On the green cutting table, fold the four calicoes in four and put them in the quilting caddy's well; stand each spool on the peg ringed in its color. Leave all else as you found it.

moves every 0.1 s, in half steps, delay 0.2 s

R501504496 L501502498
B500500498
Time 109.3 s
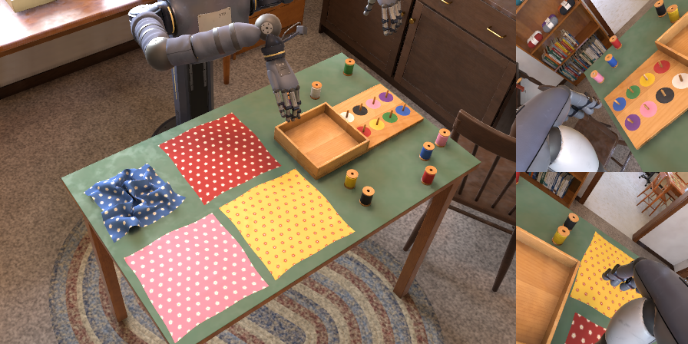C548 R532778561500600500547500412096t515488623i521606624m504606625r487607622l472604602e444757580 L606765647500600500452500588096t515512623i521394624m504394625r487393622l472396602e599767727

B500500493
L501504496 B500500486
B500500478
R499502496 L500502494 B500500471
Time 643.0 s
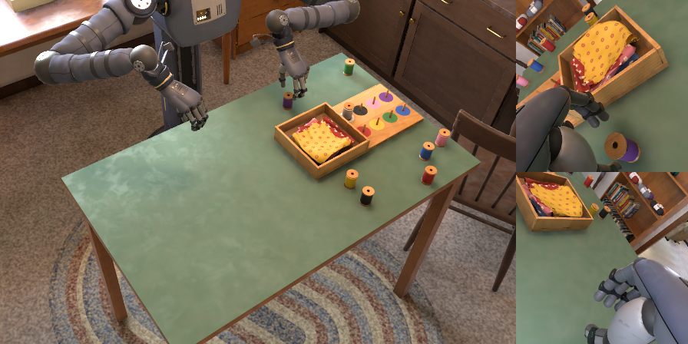C548 R465784547508600497594491466029t515525624i521569625m504569625r487570621l473572610e366766574 L539809611499600500438500578052t515486624i524419626m506420625r490460566l479461560e586776679

L500526500
L500524500
L500518500
L500512500
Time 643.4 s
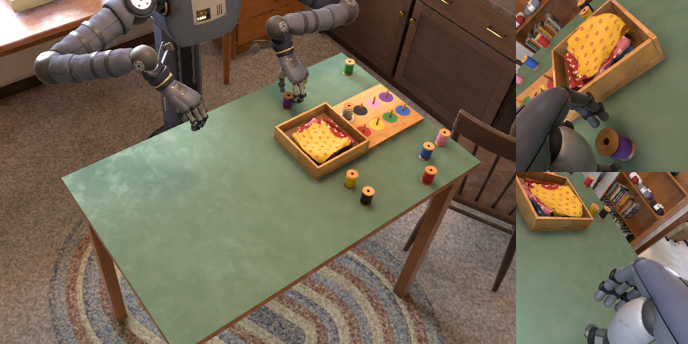C548 R465784547508600497594491466029t515525624i521569625m504569625r487570621l473572610e366766574 L539814611499600500438499578052t515486624i524419626m506420625r490460566l479461560e586779681

hold
hold
Lt500496500i500504500m500504500
Lt500488500i500512500m500512500
Li500512500m500512500
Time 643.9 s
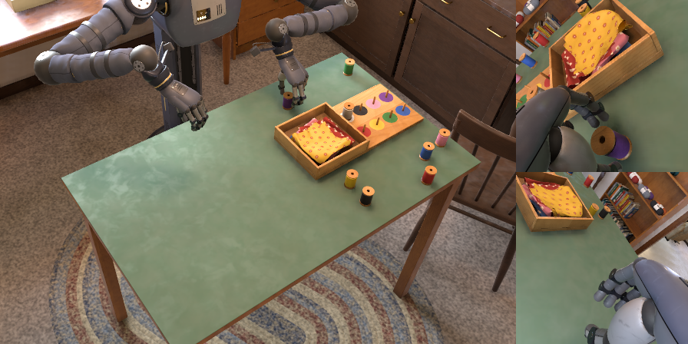C548 R465784547508600497594491466029t515525624i521569625m504569625r487570621l473572610e366766574 L539816611499600500438499578052t515486624i524419626m506420625r490460566l479461560e585780682

Lt500489500i500512500m500511500
Lt500497500i500506500
Lt501501500i499502500m500501500
L500504500t501495499i499503499m500502499r500500499l500500499
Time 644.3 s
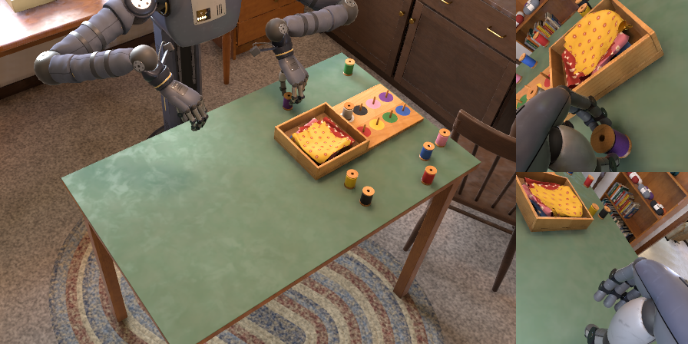C548 R465784547508600497594491466029t515525624i521569625m504569625r487570621l473572610e366766574 L539816611499600500438499578029t515476624i524432626m506432626r490460566l479461560e585780682

Lt501489497i499504498m500503498r500500497l501500497
Lt501487497i499505498m500504498
Lt501486497i499508498m500506498r500500497l501500497
Lt501488497r500500497l501500498
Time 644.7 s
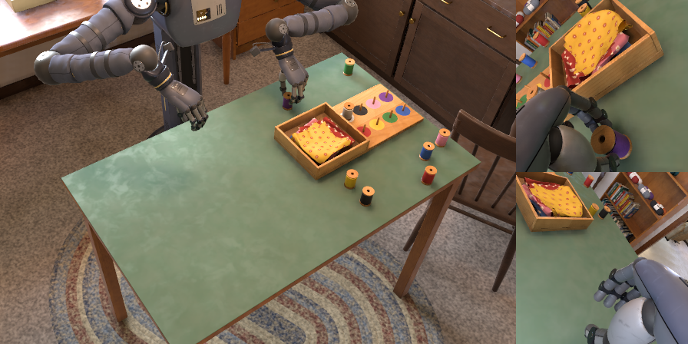C548 R465784547508600497594491466029t515525624i521569625m504569625r487570621l473572610e366766574 L539816611499600500438500578027t515476624i524433626m506434625r490460565l479461559e585780682

Lr500500497l500500498
Lr500500497l500500498
hold
Lt501487497r500499497l500499498
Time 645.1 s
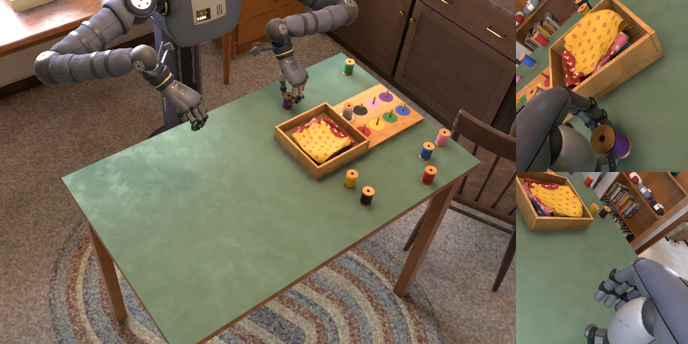C548 R465784547508600497594491466029t515525624i521569625m504569625r487570621l473572610e366766574 L539816611499600500438500578026t515475624i524433625m506434625r490460561l479461555e585780682

hold
hold
Lr499499498l500499498
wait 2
L500492500500498500500r500498499
L503482499500496500500
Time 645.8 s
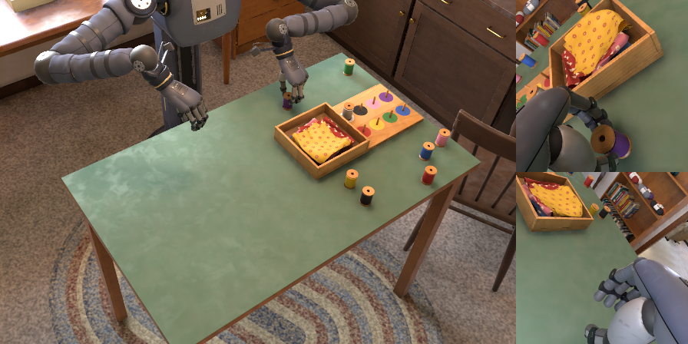C548 R465784547508600497594491466029t515525624i521569625m504569625r487570621l473572610e366766574 L539816611499600500438500578026t515475624i524433625m506434625r490459557l478459551e585780682

L508470501500496500500
L515464501500496500500
L528456503501496498500e516464510
L542454506501496498500
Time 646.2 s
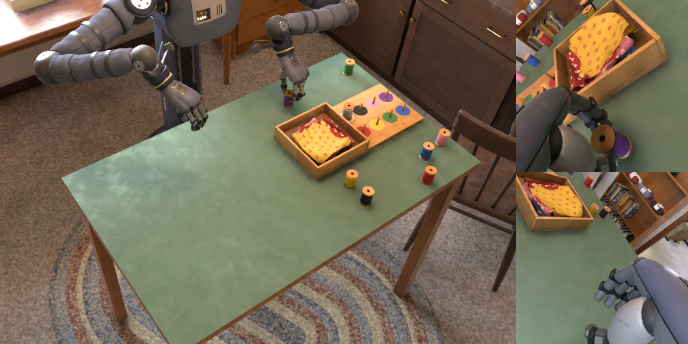C548 R465784547508600497594491466029t515525624i521569625m504569625r487570621l473572610e366766574 L539812611499600500436499577026t515475624i524433625m506434625r490457556l478459551e586779681

L556456509500496500500
L564462509500496500500
L571468509500496500500
L573474508500496500500
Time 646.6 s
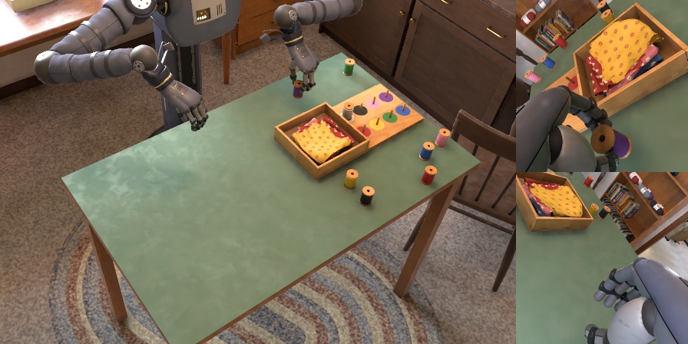C548 R465784547508600497594491466029t515525624i521569625m504569625r487570621l473572610e365765574 L548803612500600500434500575026t515475624i524433625m506434625r490457556l478459551e589772686

L575478509500496500500
L576482511500494500500
L576486511
L577488510499496497500
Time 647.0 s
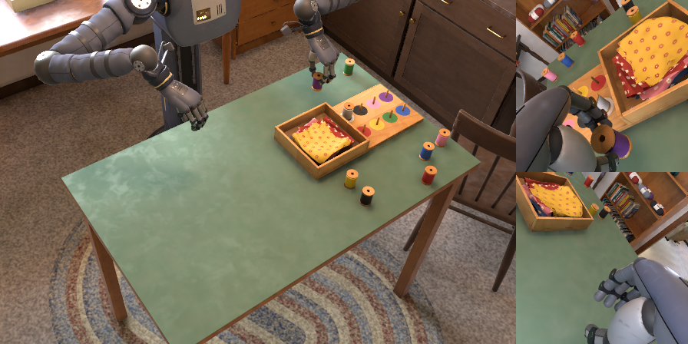C548 R465784547508600497594491466029t515525624i521569625m504569625r487570621l473572610e365765574 L563796614500600500432500573026t515475624i524433625m506434625r490457556l478459551e591767698

L579492510499496497500
L579494510498496499500
L579498510500496500500e498482535
L577500510500496500500
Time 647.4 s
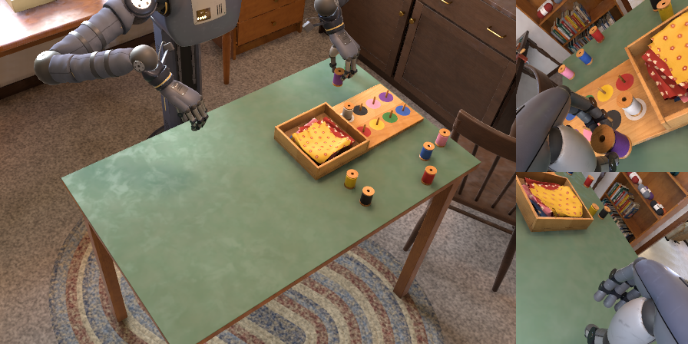C548 R465784547508600497594491466029t515525624i521569625m504569625r487570621l473572610e365765574 L580793617500600500429500571026t515475624i524433625m506434625r490457556l478459551e591764708

L577502510500494500500
L578506512
L579510510499496497500
L577512510499496497500t500487497
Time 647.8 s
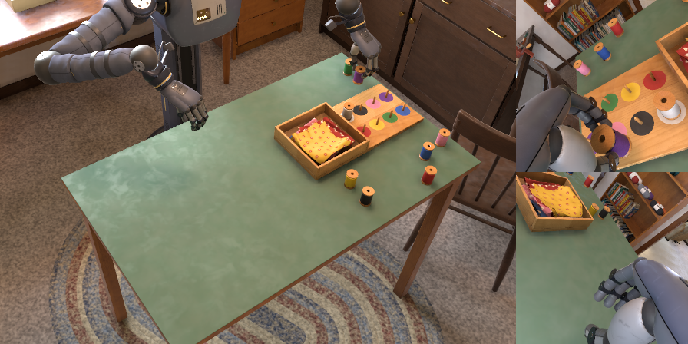C548 R465784547508600497594491466029t515525624i521569625m504569625r487570621l473572610e365765574 L597793619500600500427500568026t515475624i524433625m506434625r490457556l478459551e591761715

L571518509500496500500
L564522509500496500500
L552526507
L539528505
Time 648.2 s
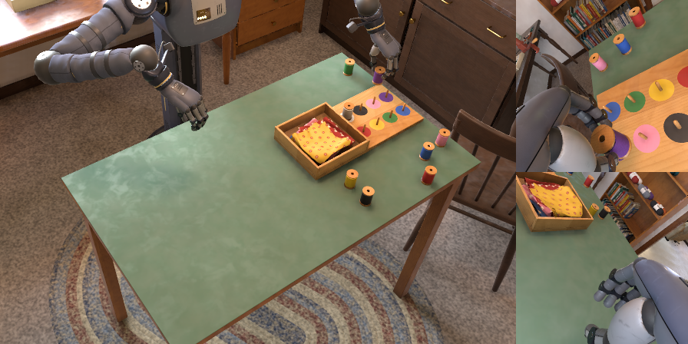C548 R465784547508600497594491466029t515525624i521569625m504569625r487570621l473572610e365765574 L611794621500600500426500567026t514475624i524433625m506434625r490457556l478459551e590761718

L522528503
L510524501
L504514499
hold
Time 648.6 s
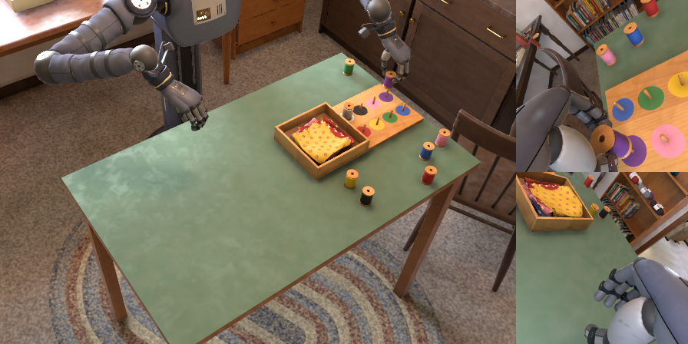C548 R465784547508600497594491466029t515525624i521569625m504569625r487570621l473572610e365765574 L622800623500600500425500566026t514475624i524433625m506434625r490457556l478459551e590763718

hold
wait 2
L498504499
L498508499
L499512497
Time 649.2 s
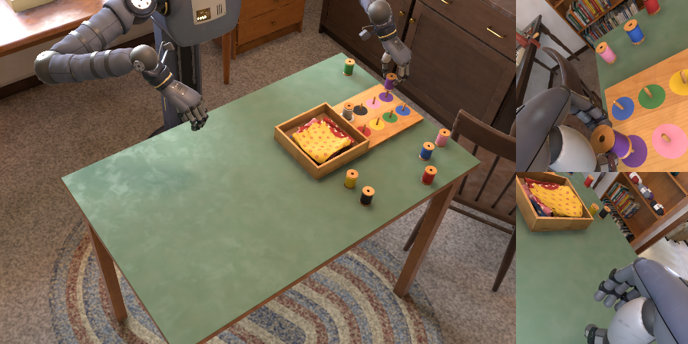C548 R465784547508600497594491466029t515525624i521569625m504569625r487570621l473572610e365765574 L623802623500600500425500566026t514475624i524433625m506434625r490457556l478459551e590763719

L501514498
L500514500
L500514500
L500514500
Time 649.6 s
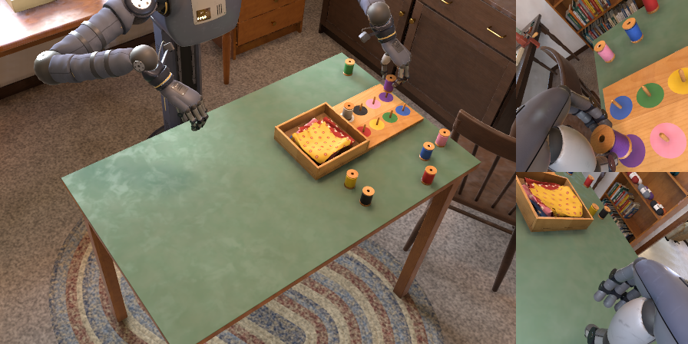C548 R465784547508600497594491466029t515525624i521569625m504569625r487570621l473572610e365765574 L622804623500600500425500566026t514475624i524433625m506434625r490457556l478459551e590764718

L498514499
L498514499
L498514499
L500512500
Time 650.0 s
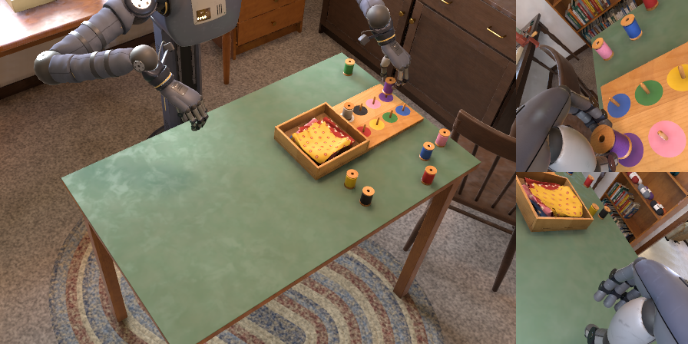C548 R465784547508600497594491466029t515525624i521569625m504569625r487570621l473572610e365765574 L623806623500600500425500566026t514475624i524433625m506434625r490457556l478459551e590764719

L501512498
L501514498
L500514500
L500514500t502487497
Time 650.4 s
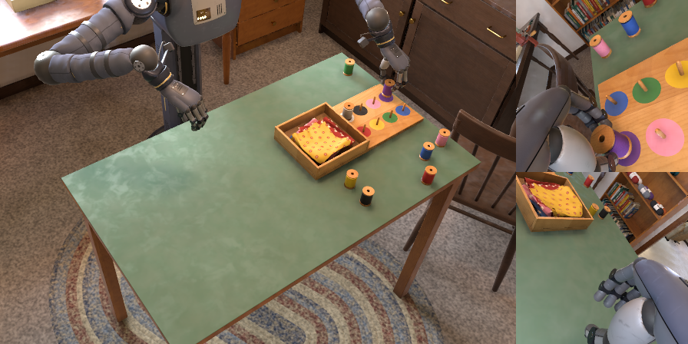C548 R465784547508600497594491466029t515525624i521569625m504569625r487570621l473572610e365765574 L622809623500600500425500566026t514475624i524433625m506434625r490457556l478459551e590765719

L500514500
L498512499
L498508499
hold
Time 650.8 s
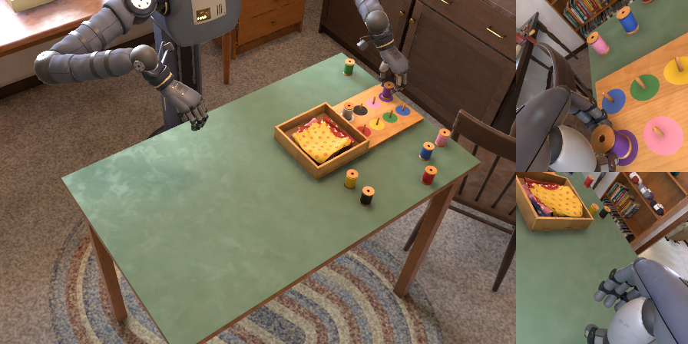C548 R465784547508600497594491466029t515525624i521569625m504569625r487570621l473572610e365765574 L623811623500600500425500566026t514475624i524433625m506434625r490457556l478459551e589766719

hold
Lt501491498i500505499m500504499
Lt500497500i500501500m500501500
Lt500501500i500499500m500499500
Lt500502500i500498500m500498500
Lt500503500i500497500m500497500
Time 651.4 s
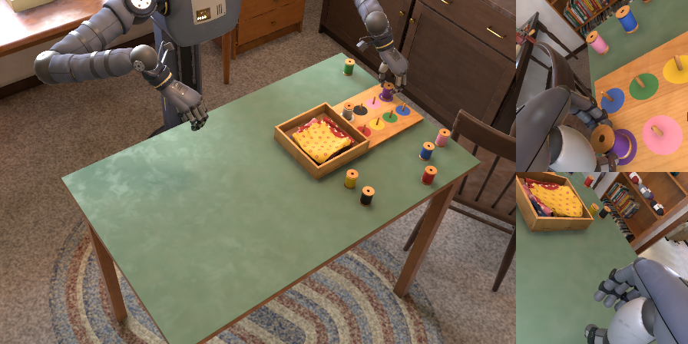C548 R465784547508600497594491466029t515525624i521569625m504569625r487570621l473572610e365765574 L622812623500600500425501566028t514476624i524433626m506434625r490457556l478459551e589766719

Lt500504500i500495500m500495500
Lt500510500i500489500m500488500r500501502l501502503
Lt501508500r500502506l500502505
Lr500502504l500501504
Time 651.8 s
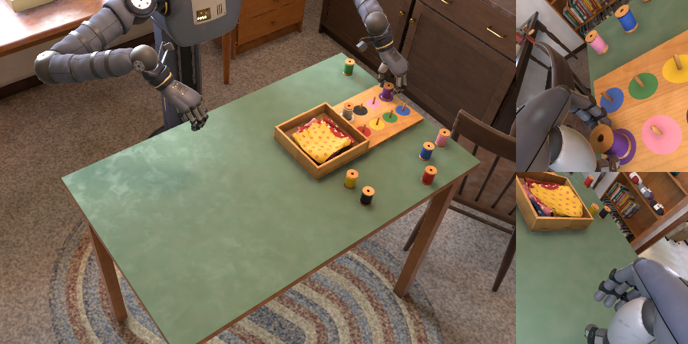C548 R465784547508600497594491466029t515525624i521569625m504569625r487570621l473572610e365765574 L622812623500600500425500566034t514478624i524429626m506430625r490457556l478459551e589766719

Lr500501506l500500502
Lr500501505l501500502
hold
L500500500r500500502
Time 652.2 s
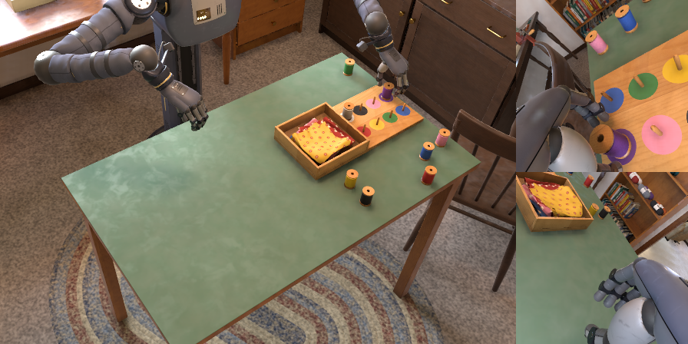C548 R465784547508600497594491466029t515525624i521569625m504569625r487570621l473572610e365765574 L622812623500600500425500566051t515486624i524420626m506420625r490459562l478460556e589766719

L500494500r500500501l500500502
L500484500
L501474498l500500502e503486497
L501470498e503484497
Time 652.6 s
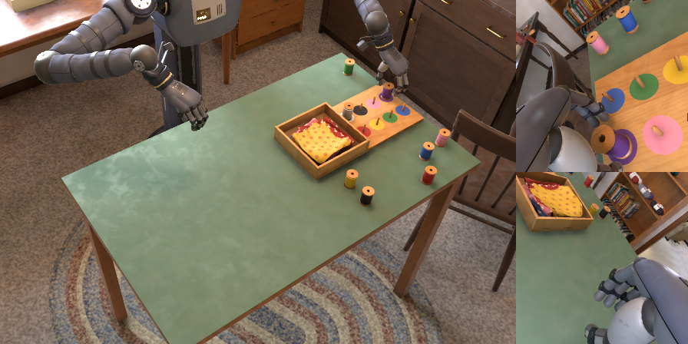C548 R465784547508600497594491466029t515525624i521569625m504569625r487570621l473572610e365765574 L622811623500600500425500566052t515487624i524420626m506420625r490460566l479461558e589766719

L500482500
hold
hold
hold
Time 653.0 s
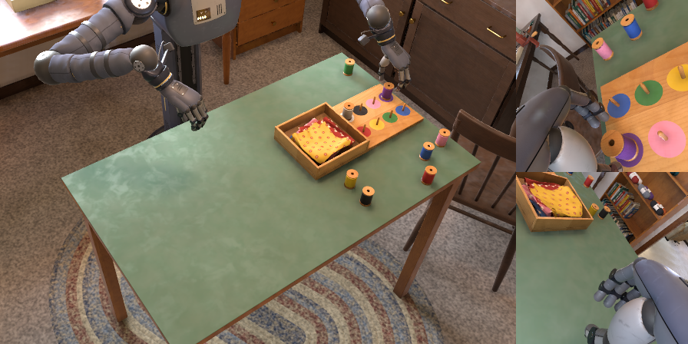C548 R465784547508600497594491466029t515525624i521569625m504569625r487570621l473572610e365765574 L623806623500600500425500566052t515487624i524420626m506420625r490460566l478461559e590764719

L497488501500498500500
L492474506
L483464518500498500500
L475462530500496500500
L467466540
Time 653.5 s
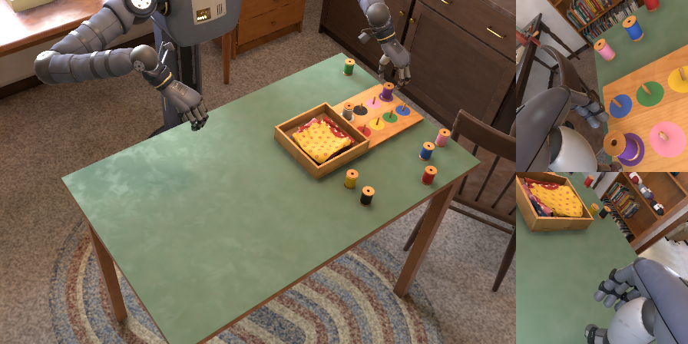C548 R465784547508600497594491466029t515525624i521569625m504569625r487570621l473572610e365765574 L622803623500600500424500565052t515487624i524420626m506420625r490460566l478461559e590763719

L464476545502498501500
L462484548502496501500
L460490548
L460496548499498502500
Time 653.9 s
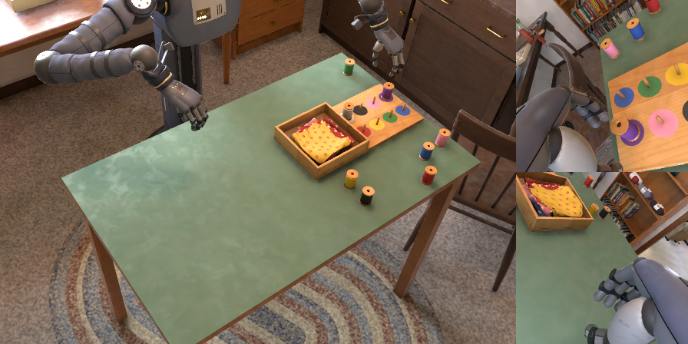C548 R465784547508600497594491466029t515525624i521569625m504569625r487570621l473572610e365765574 L616796631501600500423501563052t515487624i524420626m506420625r490460566l478461559e588759727

L460500548499498502500
L460504550502496501500
L460508550502496501500
L460514548
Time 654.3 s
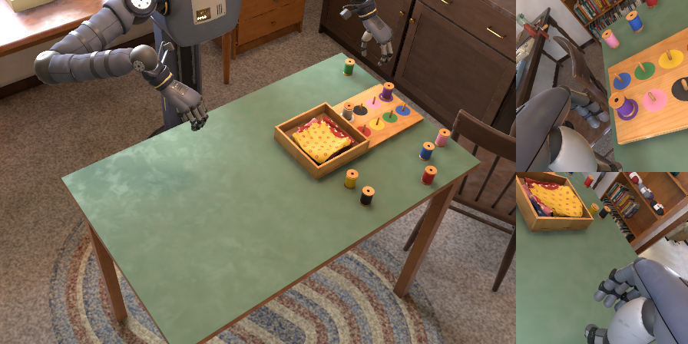C548 R465784547508600497594491466029t515525624i521569625m504569625r487570621l473572610e365765574 L607794642500600499421501562052t515487624i524420626m506420625r490460566l478461559e584754738

L461520546499498502500
L464530543
L471538536502498501500
L481540523
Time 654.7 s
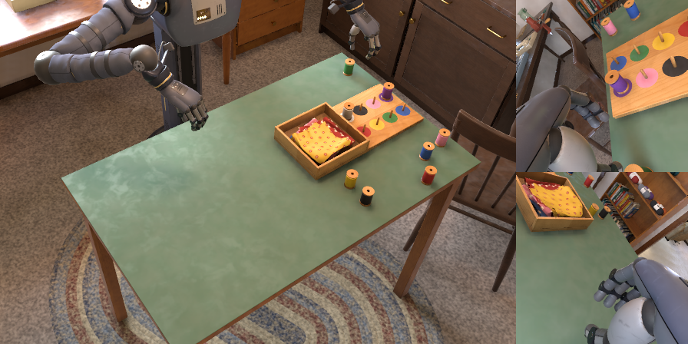C548 R465784547508600497594491466029t515525624i521569625m504569625r487570621l473572610e365765574 L599797652500600500420500560052t515487624i524420626m506420625r490460566l478461559e578748748

L490534509
L497522503
hold
hold
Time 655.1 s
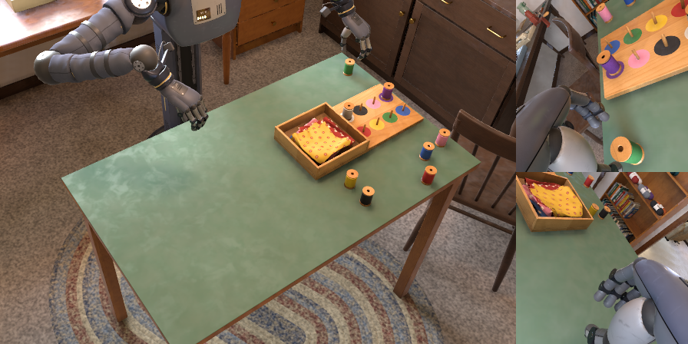C548 R465784547508600497594491466029t515525624i521569625m504569625r487570621l473572610e365765574 L594804657500600500419500559052t515487624i524420626m506420625r490460566l478461559e574745752

hold
L498510499
L500520500498500499500
L500526500
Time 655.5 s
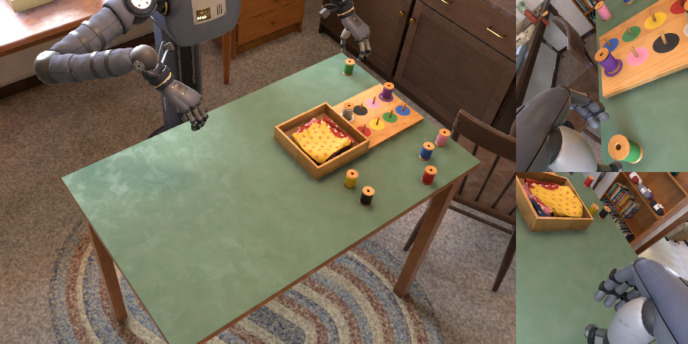C548 R465784547508600497594491466029t515525624i521569625m504569625r487570621l473572610e365765574 L594805658500600500419500559052t515487624i524420626m506420625r490460566l478461559e574745752

L501526503
L500528500
L500528500
L498528499
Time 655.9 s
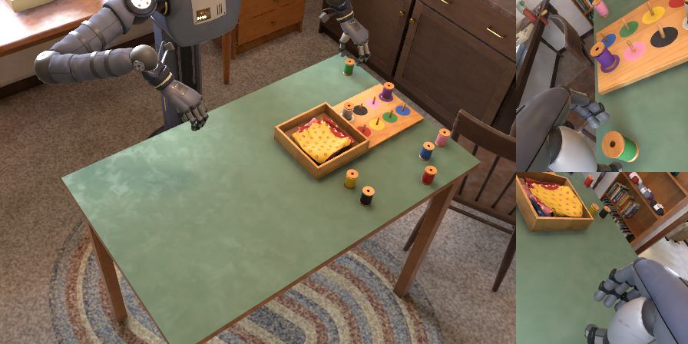C548 R465784547508600497594491466029t515525624i521569625m504569625r487570621l473572610e365765574 L594810658500600500419500559052t515487624i524420626m506420625r490460566l478461559e574745752

L500524500
L501518498
L500512500
hold
